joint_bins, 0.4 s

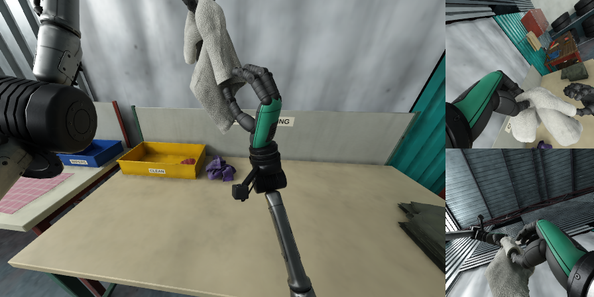R joints 24 -9 -21 110 163 -35 -135, 442 18 1365, 47 65 59, -34 -49 80, 30, tips 15 24 124, 21 69 125, 4 69 125, -13 70 121, -28 72 109. L joints 110 12 -16 53 76 -98 -19, 523 86 1504, 22 -43 -88, -39 78 -48, 4, tips 22 -31 125, 24 -52 126, 4 -48 126, -13 -47 122, -28 -88 110. Torso joints 306. Base. Head 6 24. Camera 122 9 1390, 88 9 -47, 10 -100 -1

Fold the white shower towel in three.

135 126 129 125 126 132 130 80 128 128 128 128 128 128 128 128 128 128 128 128 128 128 128 128 128 128 128 128 128 128 1 128 128 128 128 128 128 128 128 128 128 128 128 128 128 128 128 128 128 128 128 128
